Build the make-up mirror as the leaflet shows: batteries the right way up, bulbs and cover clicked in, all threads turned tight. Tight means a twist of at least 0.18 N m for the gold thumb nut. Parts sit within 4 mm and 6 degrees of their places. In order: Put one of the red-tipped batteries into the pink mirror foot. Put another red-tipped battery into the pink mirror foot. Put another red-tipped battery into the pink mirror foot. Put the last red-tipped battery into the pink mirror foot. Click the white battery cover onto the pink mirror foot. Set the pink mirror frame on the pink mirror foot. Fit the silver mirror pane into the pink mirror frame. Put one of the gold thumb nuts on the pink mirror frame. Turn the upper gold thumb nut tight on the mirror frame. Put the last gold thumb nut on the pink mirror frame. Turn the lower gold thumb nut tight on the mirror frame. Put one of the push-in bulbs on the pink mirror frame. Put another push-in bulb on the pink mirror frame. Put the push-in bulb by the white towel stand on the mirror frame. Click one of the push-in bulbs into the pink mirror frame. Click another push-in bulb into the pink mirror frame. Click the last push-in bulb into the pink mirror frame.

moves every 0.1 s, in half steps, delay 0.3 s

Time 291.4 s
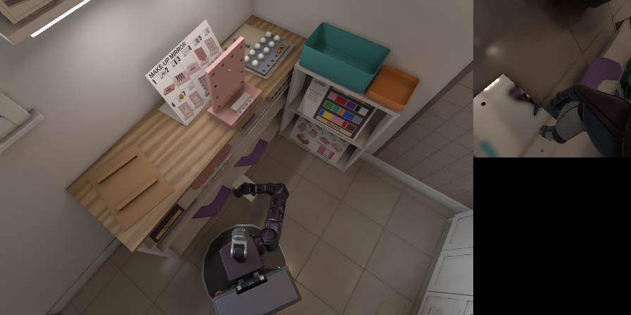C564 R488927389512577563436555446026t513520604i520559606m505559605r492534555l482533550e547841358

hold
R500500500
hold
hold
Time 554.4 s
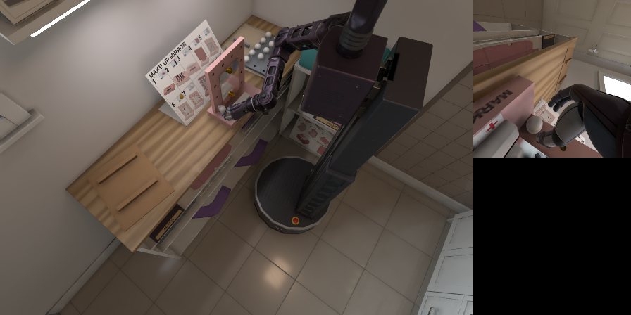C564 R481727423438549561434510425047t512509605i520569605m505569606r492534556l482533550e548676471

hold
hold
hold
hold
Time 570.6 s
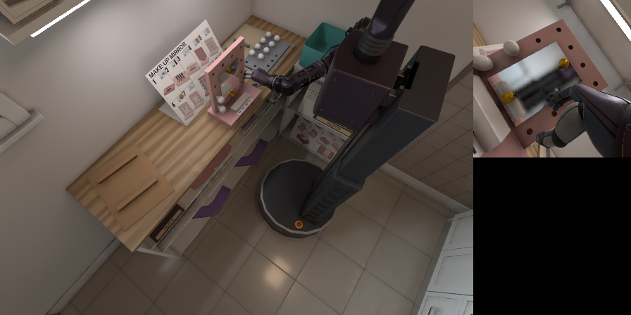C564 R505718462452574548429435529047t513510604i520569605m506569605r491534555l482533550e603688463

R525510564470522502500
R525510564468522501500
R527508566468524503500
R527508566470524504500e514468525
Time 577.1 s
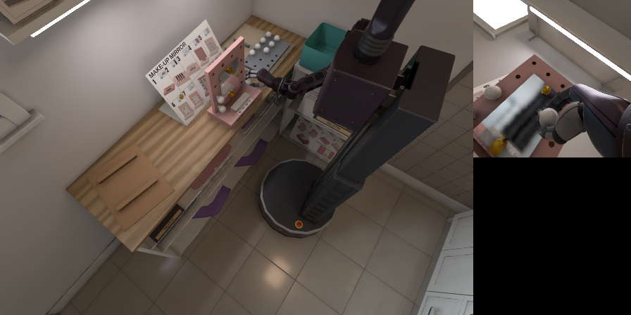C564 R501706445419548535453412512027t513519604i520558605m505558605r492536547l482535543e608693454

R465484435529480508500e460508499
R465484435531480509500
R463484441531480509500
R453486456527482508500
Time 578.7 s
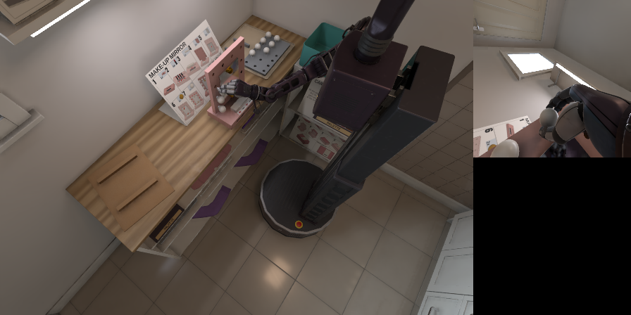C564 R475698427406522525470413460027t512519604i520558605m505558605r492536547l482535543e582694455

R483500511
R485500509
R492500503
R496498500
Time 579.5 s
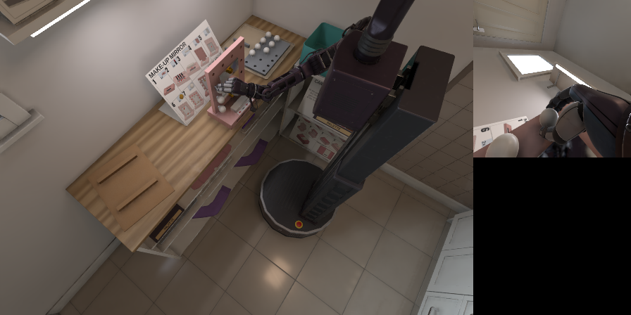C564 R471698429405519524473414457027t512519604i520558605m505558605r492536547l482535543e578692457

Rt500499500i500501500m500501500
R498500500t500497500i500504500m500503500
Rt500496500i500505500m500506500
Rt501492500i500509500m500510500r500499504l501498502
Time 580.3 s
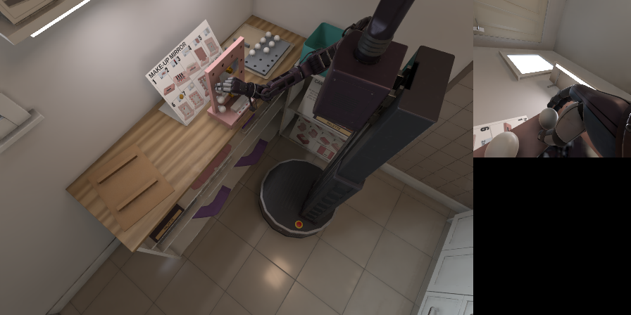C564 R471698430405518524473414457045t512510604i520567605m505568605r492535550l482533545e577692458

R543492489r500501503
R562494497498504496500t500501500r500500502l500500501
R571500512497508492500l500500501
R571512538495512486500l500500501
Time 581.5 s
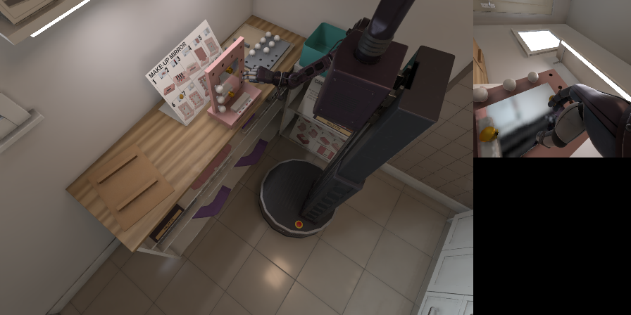C564 R505707454422549540440424476046t513510604i520568605m505568605r492534555l483533550e612682467

R520528598494518475500e503456532
R508526601494518477500e494464528
R498524602494516477500
R491522604494516479500
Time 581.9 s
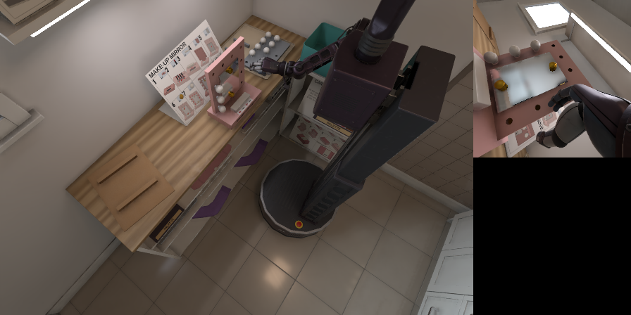C564 R512714474438564546425435488046t513510604i520568605m505568605r492534555l483533550e616672474

R489522603494516479500
R490522601494516479500
R490522601494516479500
R490522601494514479500
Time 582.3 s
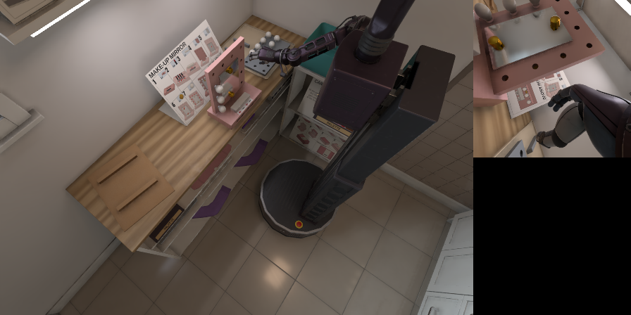C564 R512719497455574549415448500046t513510604i520568605m505568605r492534555l483533550e611668478

R490524599494514479500
R490530594495514482500
R492536578497512484500
R494540548497508490500
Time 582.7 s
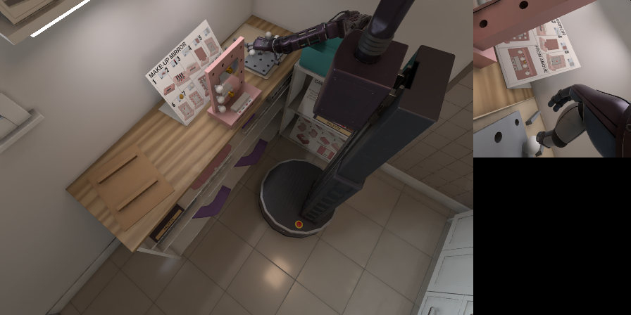C564 R510725519471582549409461512046t513510604i520568605m505568605r492534555l483533550e601665482

R499536518
R502522500
hold
hold
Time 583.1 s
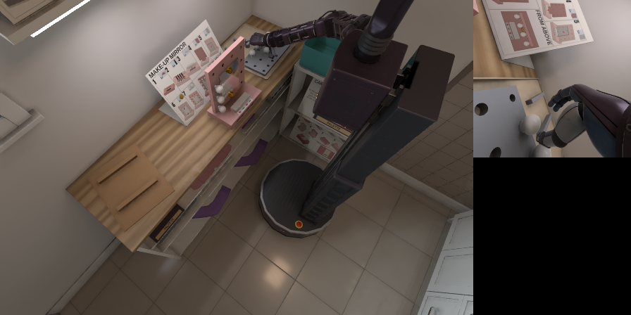C564 R509733531481585548407468518046t513510604i520568605m505568605r492534555l483533550e591668482

R500500498
hold
hold
R498512498502500498500
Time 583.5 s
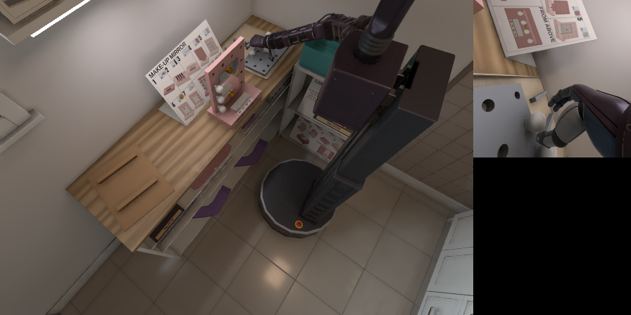C564 R510734531481585549407468518046t513510604i520568605m505568605r492534555l483533550e591669481

R496524498t500505500i500495500m500495500
R496528498
R500524498t500505500i500495500m500495500
R502514498t500504500i500495500m500495500
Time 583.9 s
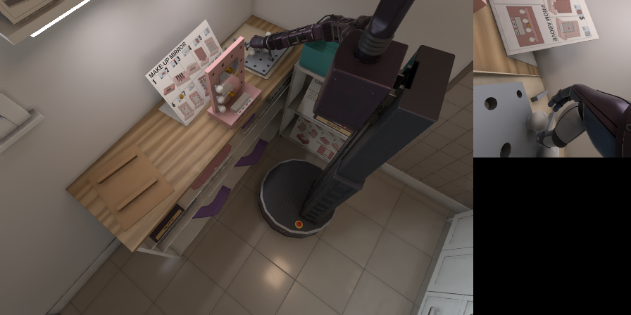C564 R509737531481585549407469518044t513511604i520567605m505567605r492534555l483533550e589671480

Rt500504500i500495500m500495500
Rt500504500i500496500m500495500
Rt500499500i500495500m500495500
Rt500503500i499499500m500499500
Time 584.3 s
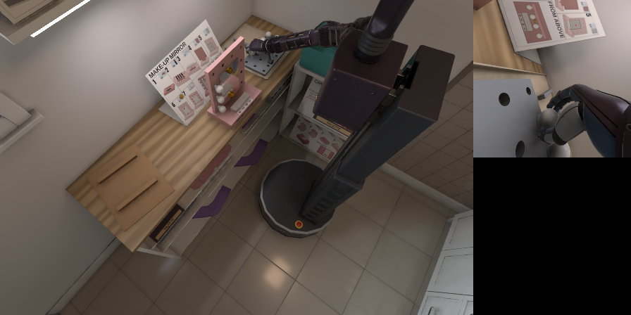C564 R509741531481585549407469518031t513517604i520560605m505560605r492534555l483533550e588674477

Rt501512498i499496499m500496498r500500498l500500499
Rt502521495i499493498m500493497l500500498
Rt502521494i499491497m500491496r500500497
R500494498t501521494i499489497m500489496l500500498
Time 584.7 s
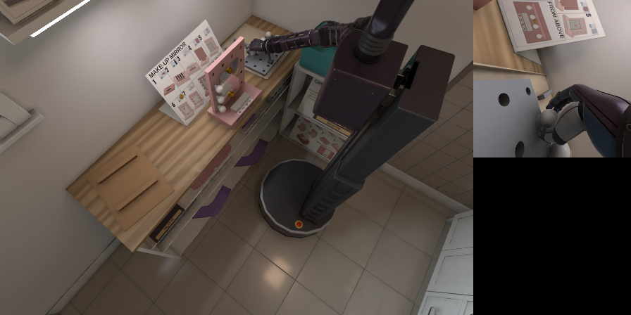C564 R509741531481585549407469518029t513517605i520559605m505559605r492534555l482533550e588674477

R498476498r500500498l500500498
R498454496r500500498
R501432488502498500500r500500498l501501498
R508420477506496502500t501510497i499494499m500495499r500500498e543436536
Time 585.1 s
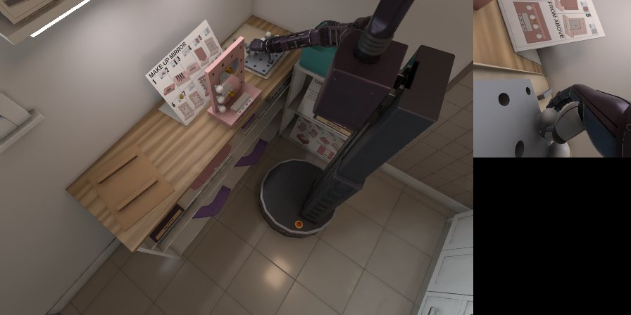C564 R509739531482585549407469518027t513519604i520558605m505559605r492534552l482533547e588672479

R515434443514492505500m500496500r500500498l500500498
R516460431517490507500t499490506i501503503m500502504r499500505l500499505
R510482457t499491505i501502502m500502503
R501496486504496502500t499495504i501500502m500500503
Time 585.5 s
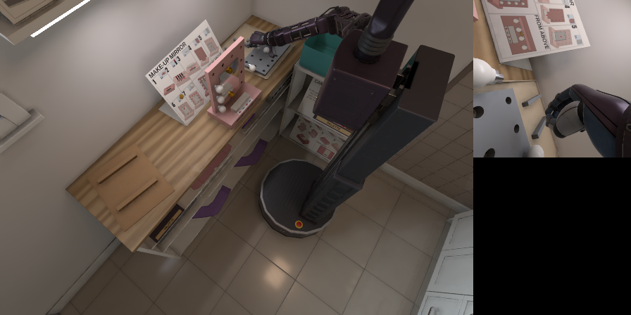C564 R511725526479582553407467514000t514539599i519548603m505547601r492534550l483534545e598662485

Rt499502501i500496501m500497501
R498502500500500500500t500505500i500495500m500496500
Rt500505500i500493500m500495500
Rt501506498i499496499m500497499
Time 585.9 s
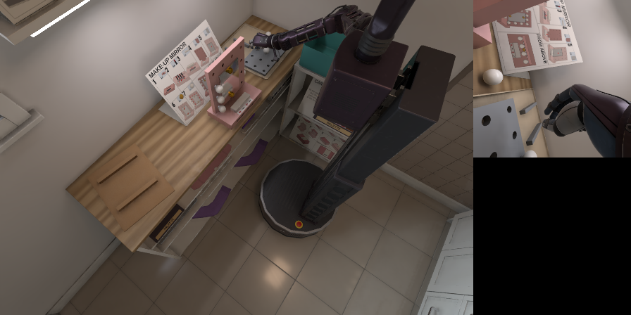C564 R512722520475579556407464509003t513532605i520549606m505547605r491534555l482533550e601662484

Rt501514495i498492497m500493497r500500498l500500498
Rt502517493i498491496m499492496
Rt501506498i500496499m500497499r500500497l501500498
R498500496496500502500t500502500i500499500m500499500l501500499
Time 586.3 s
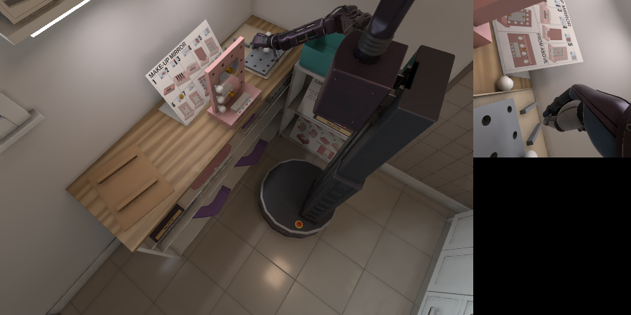C564 R512723521475579556407464509000t513537604i519543605m505543605r491534555l482533550e601662484

R491502493486504505500t500493501i501506501m501507501r501500500
R481506490475506508500t500482501i501515501m500517501r500500502l500500501
R477508488469508509500t500476500i501518500m500518500
R475508486467508511500i500517499m500516500
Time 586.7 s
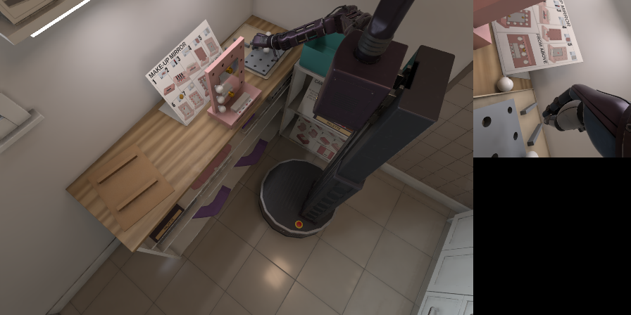C564 R511723520474581553408463512000t513536605i520545606m505544605r492533552l483533548e601662484

R477510486467510511500i499510499m500509499r500500501l500500501
R477510486467510513500r500500501l500500501
R477510486467508513500l500500501
R479510486467508511500
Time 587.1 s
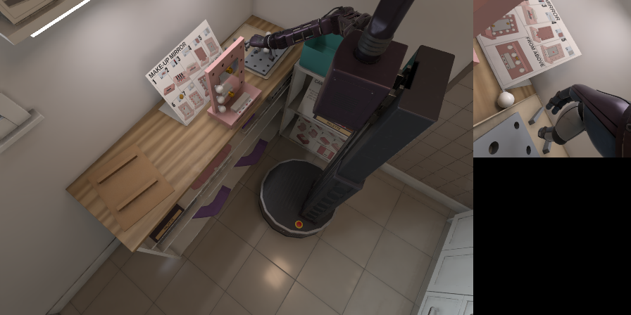C564 R506725517470589534412460527038t513514605i521565606m505565606r492533554l482533549e597664484

R477510486465508511500
R477510486465508511500
R477510486467508511500
R479510486467508511500
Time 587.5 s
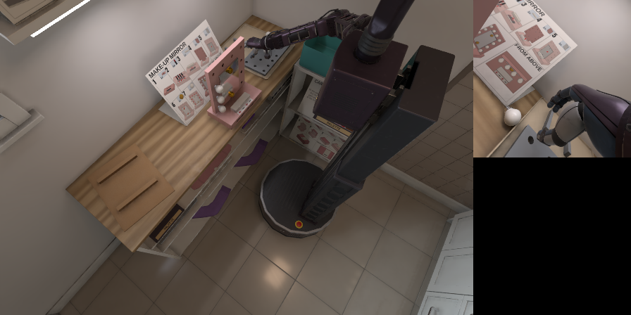C564 R500728514463592510419462544041t513512605i520566606m505566605r492533555l482533550e593665483

R477512486467510511500
R477516486467510511500
R479524486467508511500
R483534489471506510500
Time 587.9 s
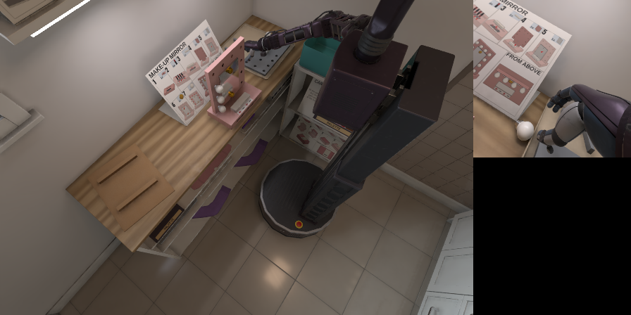C564 R496731511456590493424467557041t513512605i520566606m505566605r492533555l482533550e587667482

R489536493483504507500
R494532496494502503500
R500520496
hold
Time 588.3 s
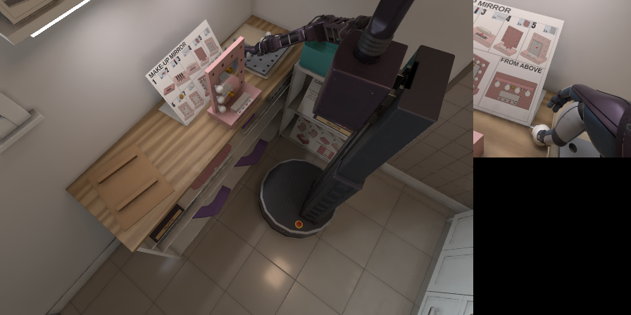C564 R492737508449583478429474566041t513512605i520566606m505566605r492533555l482533550e580670479

hold
hold
hold
R500512498
R500526496500502498500t500506500i500494500m500495500
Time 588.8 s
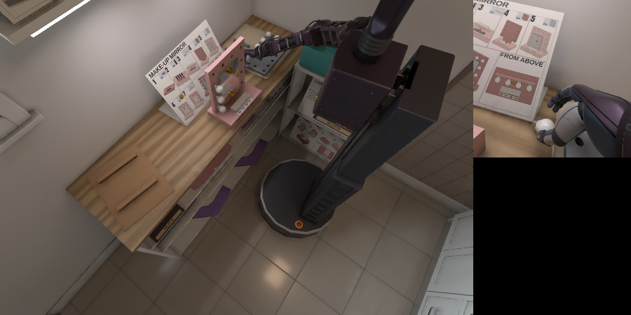C564 R492740508449583477430474566041t513512605i520566606m505566605r492533555l482533550e579672478

R500528496
R500522498t500505500i500494500
R500512498t500504500i499494500m500496500
Rt500499500i500496500m500495500
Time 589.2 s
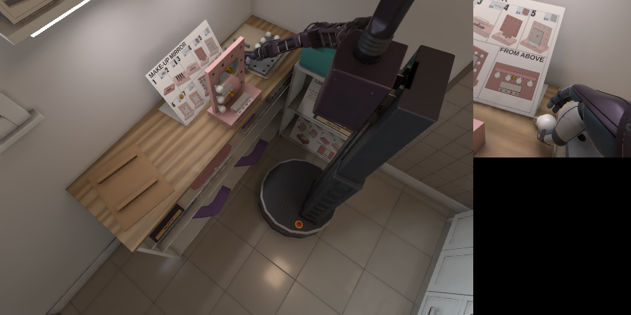C564 R492744508449583478430475567033t513516605i520562606m505562605r492533555l482533550e576674475

Rt500501500i499498500m500500501
Rt500509498i499495499m500498499r500500499
Rt501519496i499492498m500495498r500500498l501500498
Rt501522494i499489497m500491497r500500497
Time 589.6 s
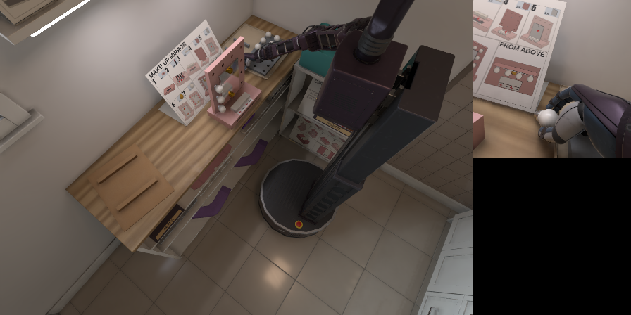C564 R492746508449583478430475567031t513516605i520559606m505560606r492533555l482533550e574675474

Rl501500498
Rt502522494i498487497m499490497r500500498l501500498
Rr500500498l500500498
Rr500500498l500500498
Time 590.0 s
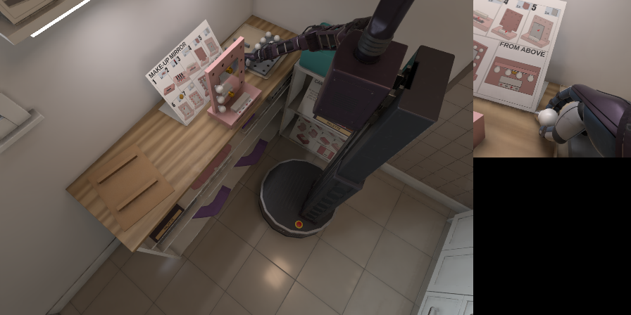C564 R492746508449583478430475567027t513519604i521558606m506560605r492533553l483533548e574676474

R502498498
Ri498487496r500500498l500500498
hold
hold
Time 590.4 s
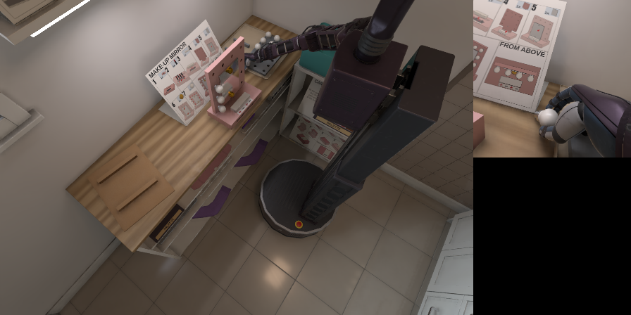C564 R492746508449583478430475567027t513519605i520558606m505559605r492533550l482533546e574675474

R505480492502500500500
R511462483506500500500r500501499l500501499
R526450456514498501500
R540446431524498500500
R549440420530498498500e615530471
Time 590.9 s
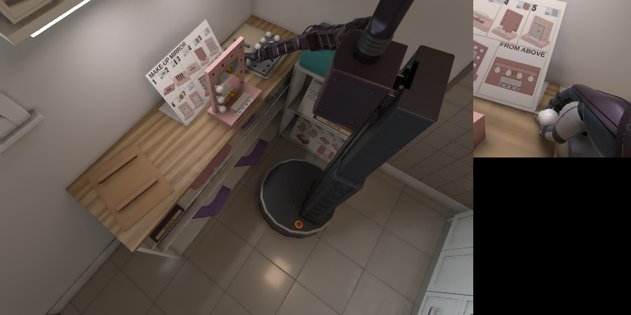C564 R492743507449583479430474567027t513519605i520558606m504559605r492533549l482533544e580674476

R551438416532500499500r500501499l500501499e601520468
R549440414532500501500e585514469
R551440414532498501500
R551442414532498501500
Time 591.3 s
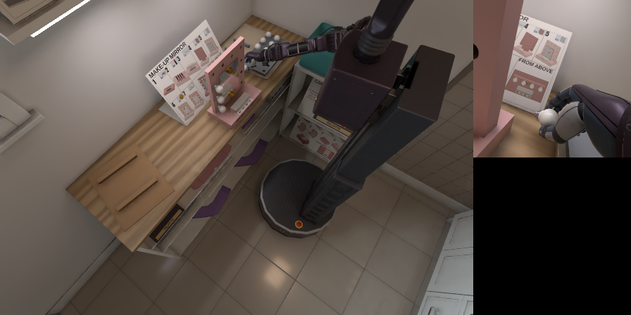C564 R501732494450587493429464561027t513519605i520558606m504559605r492534548l482534543e603680472

R547444412534498501500r499501500
R537448417536498499500
R524454424536500499500
R510462433536500499500
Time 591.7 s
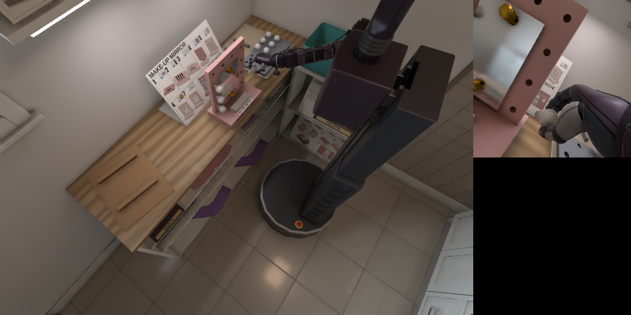C564 R512719477451586514429451550027t513519605i520558606m504559605r492535547l482535542e618681465

R501468440538500499500e493530467
R492472445538498499500
R486476451538498499500
R480480456538498499500
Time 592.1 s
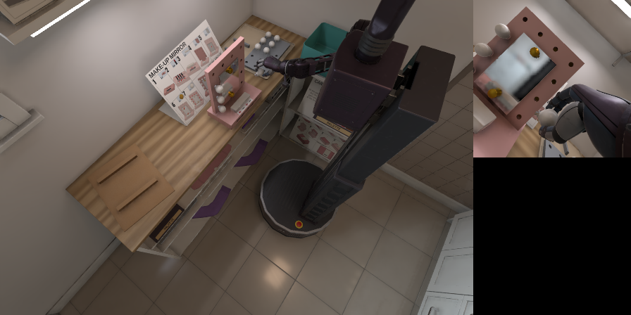C564 R517709463451579536428440535027t513519605i520558606m504559605r491536547l482535542e620686458

R475482460538498497500
R475482462538500497500
R475482462538500499500
R473484462540498499500
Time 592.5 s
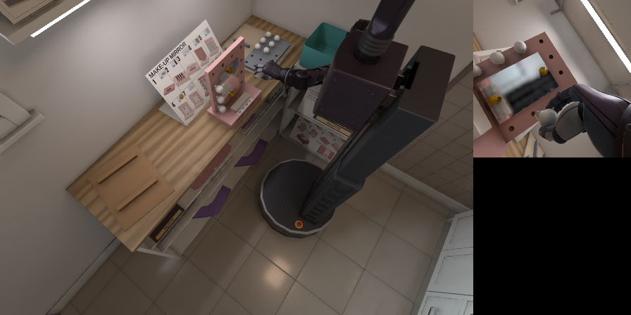C564 R514704454451566557427433516027t513519605i520558606m504559605r491536547l482535542e614694450

R473484464540498499500
R475484464538498499500
R475484464538498499500t501522494m501491497
R473484464538498499500e467510489
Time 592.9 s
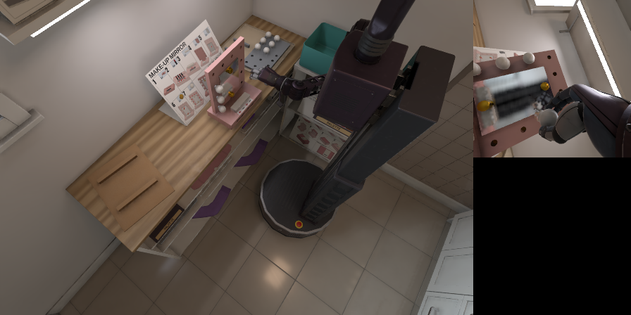C564 R509699446452547574426432495027t513519605i520558606m504559605r491536547l482535542e608699443

R473484466538500499500e467508491
R475484466538500499500e469508489
R475484464538498497500e471506490
R475484466538498497500e470504494
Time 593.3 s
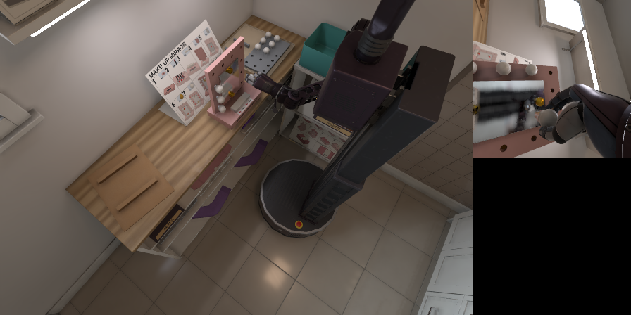C564 R503694439452522585426438474027t512519605i520558606m506559605r491536547l482535542e601701440

R475484466538498499500
R475486466538498499500
R473486466538500499500
R475484468538500499500t503522494i498488497
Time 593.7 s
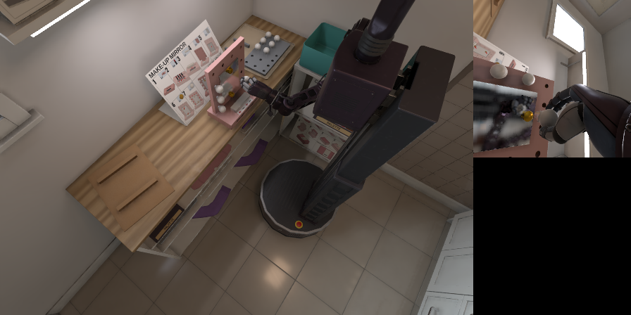C564 R498691432451501587425447459027t512519605i520558606m506559605r491536547l482535542e594702438

R475484468538498497500
R475484468538498497500
R472484470538498499500
R462484479536498499500
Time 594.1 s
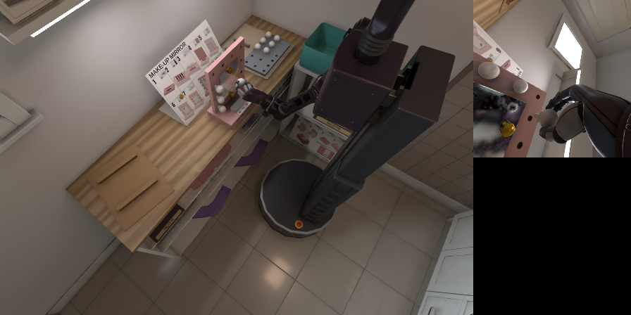C564 R493686425451477584425462446027t512519605i520558606m506559605r491536547l482535542e588703437

R452486494530500498500
R449492514518500499500t504522493
R450496528
R460498529
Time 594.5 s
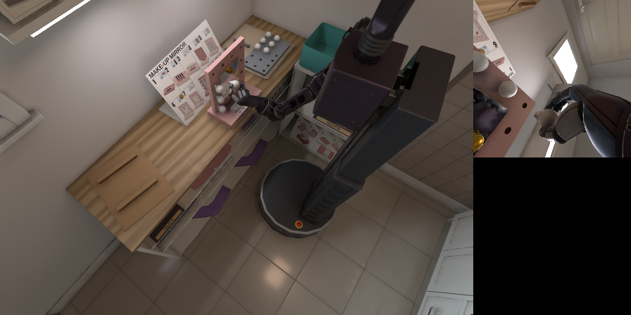C564 R486683420450456574425479437027t512519605i520558606m506559605r491536547l482535542e581702438

R472500520
R485500509
hold
hold
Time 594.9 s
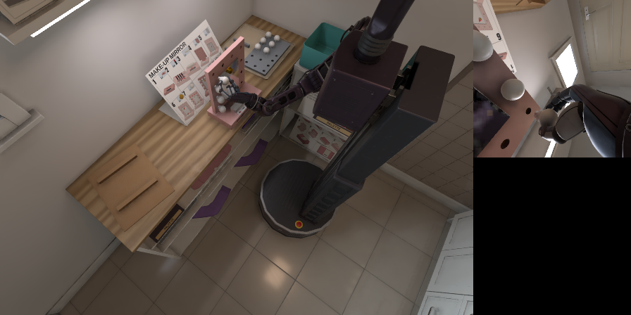C564 R476682425450452572425482436027t513519604i520558606m506559605r491536547l482535542e574700441

hold
hold
hold
R500502496
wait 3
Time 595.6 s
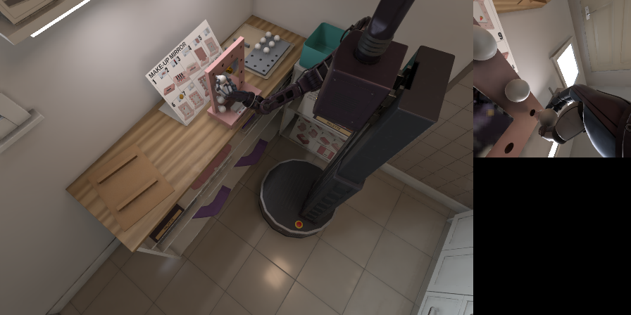C564 R475682426450452572425482436027t514519604i520558606m506559605r491536547l482535542e574700441

R490498503
R483496509
R481496512
R483500511
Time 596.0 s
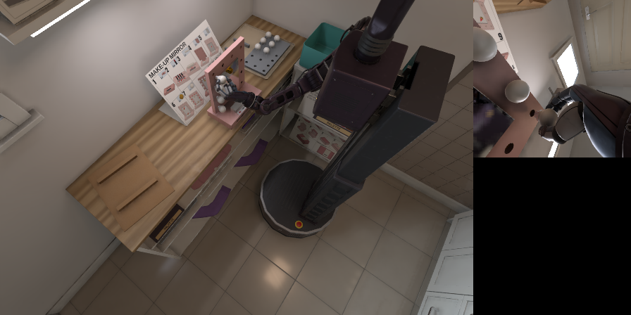C564 R475682426450452572425482436027t514519604i520558606m506559605r491536547l482535542e573700441

R490500505t501522494
hold
hold
hold
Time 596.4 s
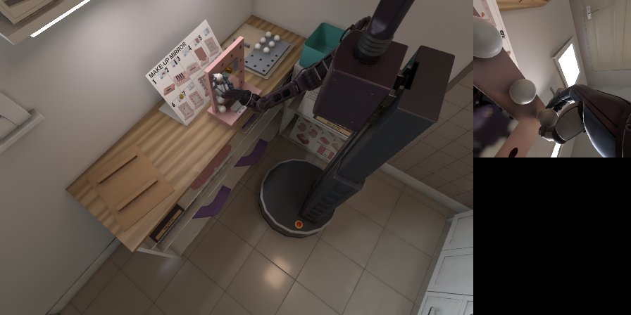C564 R471681429450452572425482436027t513519604i520558606m506559605r491536547l482535542e571699442

R502500498
hold
R502498498
hold
R500498498
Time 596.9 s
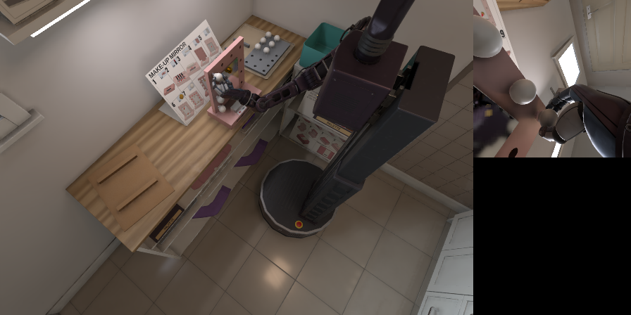C564 R472681429450452572425482436027t512519605i520558606m506559605r491536547l482535542e571699442

R498498496
R497500494
hold
R498504496
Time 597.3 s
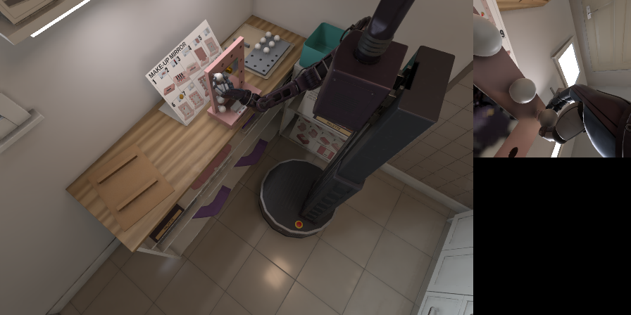C564 R472681429450452572425482436027t513519605i520558606m506559605r491536547l482535542e571699442

R500504498
hold
R502502500t504522493i498488496
R502500502
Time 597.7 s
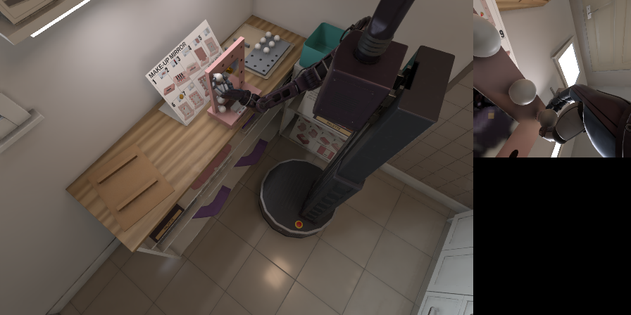C564 R472682428450452572425482436027t512519605i520558606m506559605r491536547l482535542e571699441

hold
R498498500
hold
R496500498
